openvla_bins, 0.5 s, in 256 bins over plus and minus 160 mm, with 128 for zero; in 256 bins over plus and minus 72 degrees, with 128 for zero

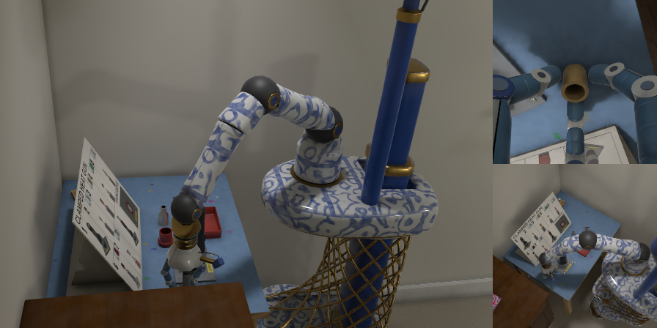R -162 322 1431, -8 87 49, -74 28 -61, 31, tips 0 -24 146, 20 12 147, -20 12 146. Base. Camera 1026, 7 -87 -49

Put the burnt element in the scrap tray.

132 96 111 128 126 127 58 128 128 128 128 128 128 127 128 129 128 128 128
